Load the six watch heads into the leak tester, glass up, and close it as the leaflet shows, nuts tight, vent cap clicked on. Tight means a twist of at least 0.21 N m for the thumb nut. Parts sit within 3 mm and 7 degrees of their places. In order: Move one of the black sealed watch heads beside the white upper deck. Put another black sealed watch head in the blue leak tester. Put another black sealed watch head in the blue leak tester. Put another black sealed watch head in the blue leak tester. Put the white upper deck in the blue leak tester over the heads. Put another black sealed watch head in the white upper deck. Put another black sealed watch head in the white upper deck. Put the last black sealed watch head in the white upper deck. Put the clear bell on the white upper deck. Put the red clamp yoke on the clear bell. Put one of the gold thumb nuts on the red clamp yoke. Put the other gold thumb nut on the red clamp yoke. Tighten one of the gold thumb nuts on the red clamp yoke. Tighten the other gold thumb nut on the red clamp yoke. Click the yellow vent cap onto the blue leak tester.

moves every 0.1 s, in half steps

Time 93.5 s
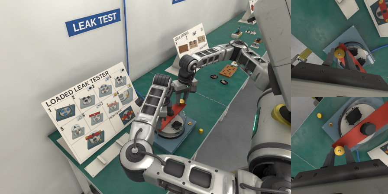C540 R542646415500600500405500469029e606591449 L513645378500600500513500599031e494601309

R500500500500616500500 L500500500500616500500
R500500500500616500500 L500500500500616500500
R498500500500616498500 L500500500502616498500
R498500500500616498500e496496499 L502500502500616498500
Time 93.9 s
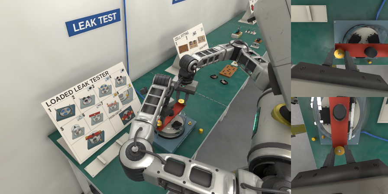C540 R542646415500600500416500554029e606591449 L513646378500600500585500552031e494600309

R498500500500616500500 L502500502500616500500
R498500500500616500500 L502500502502616498500
R498500500500614500500e500496500 L502500502502616498500
R498500502500614500500 L502500502502616498500
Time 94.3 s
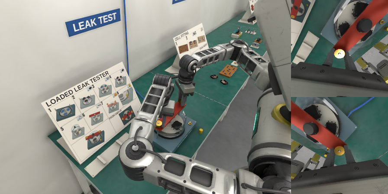C540 R543646415500600500478501597029e606590449 L512646378500600499597500478031e494598309

R498500502500616500500 L502500502500616498500
R498500502502618500500 L502500500500616498500
R498500502502616500500e498494500 L502500500500616498500
R498500502500616498500 L502500500500616498500
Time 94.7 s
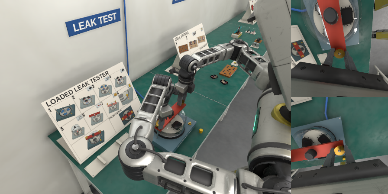C540 R543646414500600500570500572029e606590449 L512646378500600500534500406031e493597308

R498500502500616498500 L502500500500616500500
R498500502502616500500e500494500 L502500500500616500500
R498500502502616500500 L502500500500616498500
R500500502502614498500 L502500500500616498500
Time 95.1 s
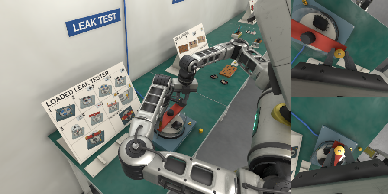C540 R542646414500600499600500491029e606589449 L512646378500600500449500414031e493597309

R500500502500602498500 L502500500500616500500
R500500502500582498500 L502500500500612500500
R500500502500548500500 L502500500500600500500
L502500498500582498500
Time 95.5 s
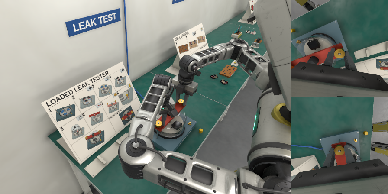C540 R542646414500600500579500438029e606589449 L512646378500600500404500472031e493596309

L502500498500548498500
L502500500500516500500
hold
L502500500500500500500
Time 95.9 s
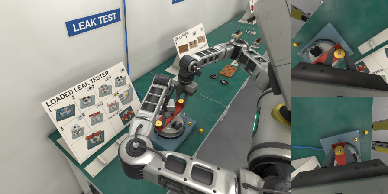C540 R542646414500600500577500436029e606589449 L512646378500600500400500502031e493596309

R500500502500500500512 L502500500500500500510
hold
hold
hold
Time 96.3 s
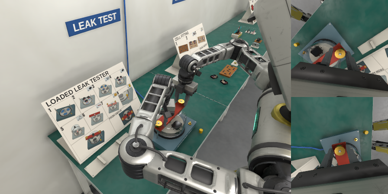C540 R542646415500600500577500436041e606589449 L513646378500600500400500502041e493596309

L498500500500494500500
L500500500500466500500
R500500500500494500500 L500500500500432500500
R500500500500466500500e500496500 L500500500500406500500
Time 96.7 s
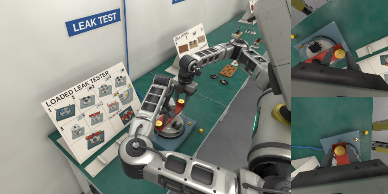C540 R542646415500600500578500437041e606589449 L513646378500600500403500475041e493596309

R500500500500432500500 L500500500500392500500
R500502500500406500500 L500502500500386500500
R500502500500392500500 L500502500500384500500
R500500500500386500500e500498500 L498500500500384500500
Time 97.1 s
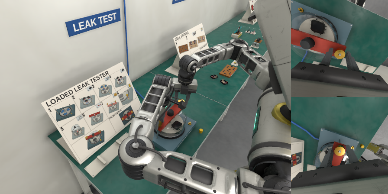C540 R542646415500600500600500498041e606590449 L513646378500600500455500411041e493597309

R500498500500384500500 L500500498498384500500
R500498500500384500500 L500500498498384500500
R500500500500384500500 L500500500500384500500
R500500500500384500500e500500500 L500500500500384500500
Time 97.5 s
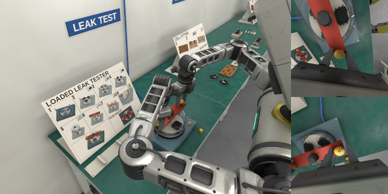C540 R542646415501600500564500576041e605590449 L513646378500600500541499409041e493597309

R500500500500384500500 L500500500500386500500
R500500500500384500500 L500498500500386500500
R500500500500386500500 L500498500500384500500
R500500500498386500500e502496500 L500500500500384500500
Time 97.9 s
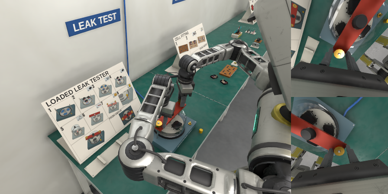C540 R542646415501600500482500598041e605591449 L513646378501600500597499474041e493598308

R500502500498384500500 L500502500498384502500
R500500500500384502500 L500500500498384500500
R500500500500384502500 L500500502500384500500
R500500500500384500500 L500500500500384502500
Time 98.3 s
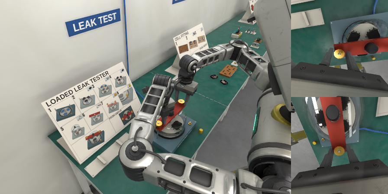C540 R542646415500600500412500548041e606591449 L513646378501600500581499558041e494599309

R500500500500386498500e498494500 L500500500500384500500
R500500500500386500500 L500500500500386500500
R500500500500384500500 L500500500498386500500
R500500500500384500500 L502500500498384500500e503512505
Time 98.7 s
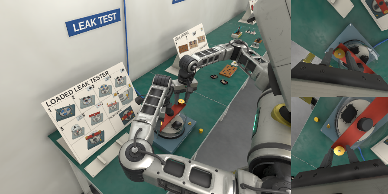C540 R542646415500600500407500462041e606591449 L513646378501600500507500600041e494600309

R500500500500384500500 L500500500500386500500
R500500500500384500500 L500500500500400500500
R500500500500386500500 L500500500498418500500
R500500500500400500500 L500500500500452500500
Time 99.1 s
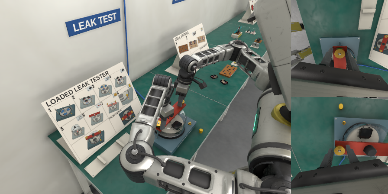C540 R542646415500600500470500405041e606592449 L513646378501600500436501577041e494602309

R500500500500418500500e502494500 L500500500500484500500
R500500500500452500500
hold
hold
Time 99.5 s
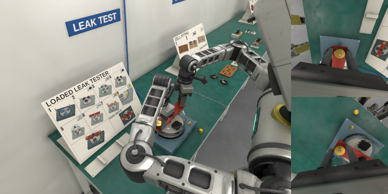C540 R542646415500600500509500400041e606591449 L513646378501600500430501572041e494603309

hold
R500500500500500500492 L500500500500500500492
hold
R500500500500500500492 L500500500500500500492
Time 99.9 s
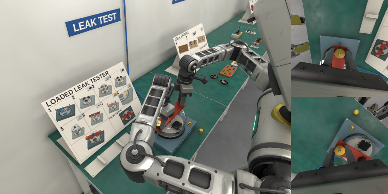C540 R542646415500600500509500400030e606591449 L513646378501600500430501572032e494602309

R500500500500500500492 L500500500500500500492
R500500502500500500492
hold
R500500502500518500492 L500500498500500500492
R500500502500552498500
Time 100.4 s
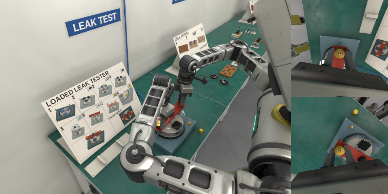C540 R542646415500600500504500400029e606591449 L513646378501600500430500572031e494602309

R500500502500582498500 L500500498500520500500
R500500502500604500500 L500500498500552500500
R500500500500614500500 L500500500500582500500
R500500500502616500500e500494500 L500500500500602500500
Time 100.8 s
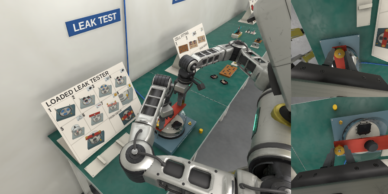C540 R542646415500600499436500423029e606592449 L513646378501600500460500592031e494602309

R500500500502616500500 L500500500500612500500
R500500500500616500500 L500500500500616500500
R500500500500616500500 L500500500502616500500
R500500500500616500500 L500500500502616500500
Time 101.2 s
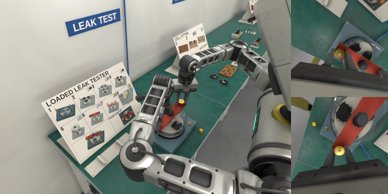C540 R542646415500600500400500501029e606591449 L513646378500600500545500589031e494600309

R498500500500616500500e500494500 L500500502500616500500
R498500500500616500500 L500500502500616498500
R498500500500616500500 L500500502502616498500
R498500500500616500500 L502500502502616498500
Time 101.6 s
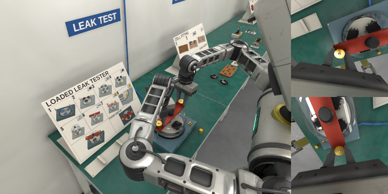C540 R543646415500600500438500578029e606591449 L512646378500600499598500522031e494599309

R498500500500616500500e500494500 L502500502502616500500
R498500502500616500500 L502500502500616500500
R498500502500614500500 L502500500500616498500
R498500502500616500500 L502500500500616498500
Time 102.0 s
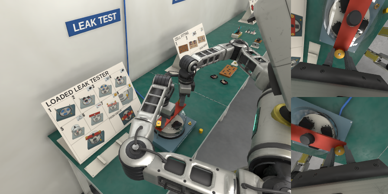C540 R543646415500600500521500598029e606590449 L513646378500600500579500438029e494598309

R498500502500616500500e500496500 L500502500500616498500
R498500502500616500500 L500502500500616498500
R498500502500616500500 L500502500500616500492
R498500502500616500500 L500502500500616500500
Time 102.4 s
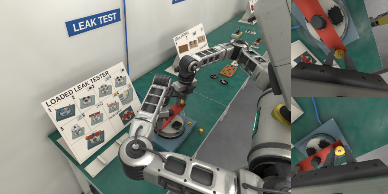C540 R542646414500600500589500545029e606590449 L513646378500600500501500400029e493597309

R498500502500616500500e500496500 L500502500500616500500
R498500502500616498500 L500502500500616500500
R500500502500608498500 L500502500500616498500
R500500502500594500500 L500502500500616498500
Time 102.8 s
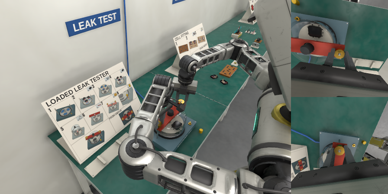C540 R542646414500600500596500471029e606590449 L513646378500600500431500428029e493597309

R500500502500566500500e502496500 L502502502500608500500
R500500502500530500500 L502502502500594500500
L502502502500566498500
L502500502500530498500
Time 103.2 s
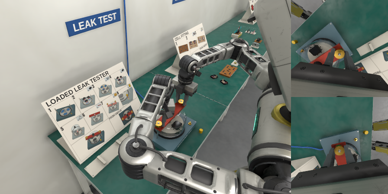C540 R542646414500600500577500436029e606589449 L512646378500600499400500499029e493596309

hold
hold
R500500502500500500512 L502500502502498500512
hold
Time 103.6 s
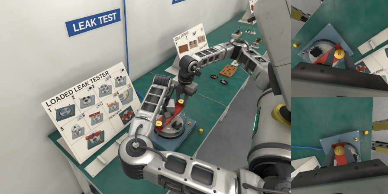C540 R542646415500600500577500436041e606589449 L513646378500600500400500502040e493596309

hold
hold
L500500500500494498500
L500500500500468498500
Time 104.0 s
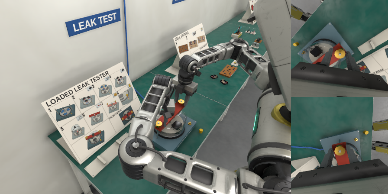C540 R542646415500600500577500436041e606589449 L513646378500600500400500500041e493596308

R500502500500494500500 L500500500498438500500
R500500500500468500500 L500500500498414500500
R500500500500438500500 L500500500500398500500
R500500500500414500500 L500500498500392502500
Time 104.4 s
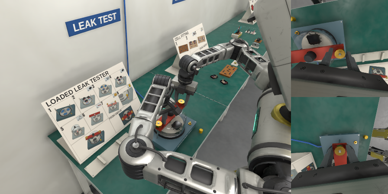C540 R542646415500600500590500457041e606590449 L513646378501600500418501442041e493597309

R500500500500398500500e500498500 L500500500500392500500
R500500500500392500500 L500500500500394500500
R500500500500392500500 L498500500500392500500
R500500500500392500500 L500502500498392500500
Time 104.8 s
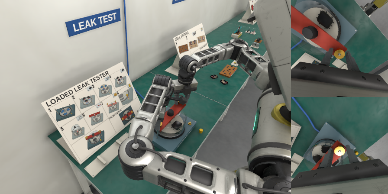C540 R542646415501600500594500535041e606590449 L513646378500600500487500401041e493597308

R500500500500392500500e500498500 L500502500498392500500
R500500500500394500500 L500500500500392500500
R500500500500394500500 L500498500500392500500
R500500500500392500500 L500500500500392500500
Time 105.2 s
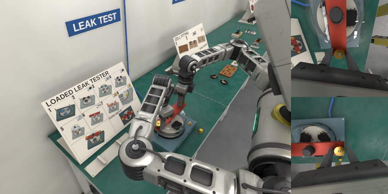C540 R542646415501600500539500592041e605590449 L513646378501600500564499423041e493598308

R500500500500392500500 L500500500500394502500
R500500500498392500500e502494500 L500500500500394502500
R500500500498392500500 L502500500500392500500
R500500500500392502500 L500500500500392500500
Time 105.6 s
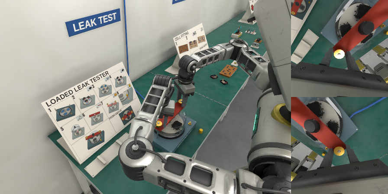C540 R542646415501600500458500591041e605590449 L513646378500600500600500495041e493598309

R500502500500392500500 L500500500500392500500e500512498
R500500500500392500500 L500500500500392500500
R500500500500392500500 L500500500498392500500
R500500500500392500500 L500500500498392500500
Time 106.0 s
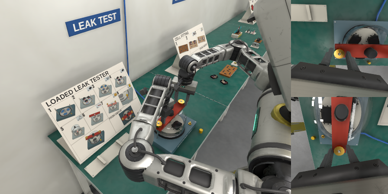C540 R542646415500600500405500530041e606591449 L513646378500600500571500570041e494600309

R500500500500394500500e500500500 L500500500500396500500
R500500500500394500500 L500500500500406500500
R500500500498394500500 L500500500500424500500
R500500500498406500500 L500500500500456500500
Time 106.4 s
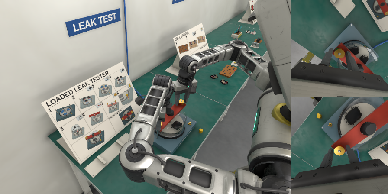C540 R542646415500600500408500460041e606592449 L513646378501600500515500599041e494601309

R500500500500424500500e502494500 L500500500
R500500500500456500500 L500500500500498500500
R500498500500486500500
R500500500
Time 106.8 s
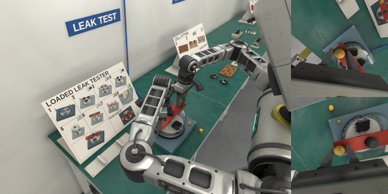C540 R542646415500600499436500423041e606591449 L513646378501600500502500600041e494601309

hold
hold
hold
R500500500500500500492 L500500500500500500492
hold
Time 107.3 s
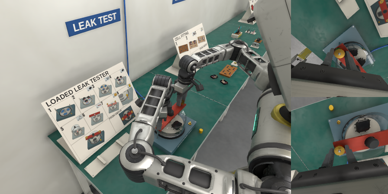C540 R542646415500600500436500423033e606591449 L513646378501600500502500600033e494601309

R500500500500500500492 L500500500500500500492
hold
R500500500500500500492 L500500500500500500492
hold
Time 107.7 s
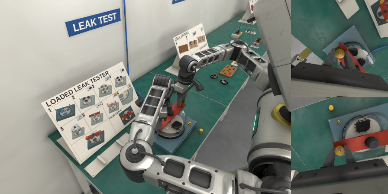C540 R542646415500600500436500423029e606591449 L513646378501600500502500600029e494601309

R500500500500516500492 L500500500500500500492
R500500500500544500500
R500500500500572500500
R500500500500590500500
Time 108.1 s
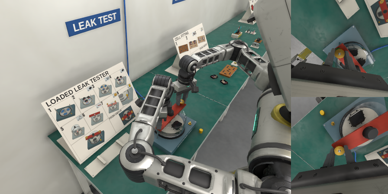C540 R542646415500600500415500447029e606591449 L513646378501600500502500600029e494601309

R500500500500598498500 L500500500500518500500
R500500500500600498500 L500500500500552500500
R500500500500602500500e500496500 L500500500500582500500
R498500500500602500500 L500502500500602500500
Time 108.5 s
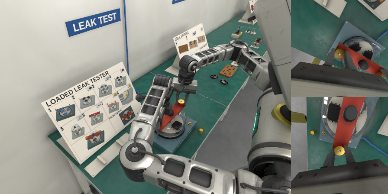C540 R542646415500600500405500530029e606591449 L513646378501600500546500589029e494600309

R498500500500600500500 L500502502500612500500
R498500500500600500500e500496500 L500502502500616500500
R498500500500602500500 L500502502502616500500
R498500500500602498500 L502502502502616498500
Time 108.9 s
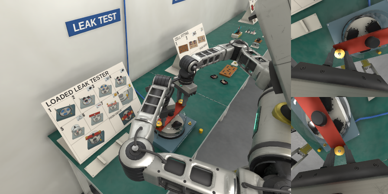C540 R543646415500600500453500588029e606591449 L512646378500600500598500521029e494599309

R498500500500602498500 L502502502500616498500
R498500500500602500500e496494497 L502502502500616498500
R498500502502594500500 L502502502500616498500
R498500502502582500500 L502502502500616498500
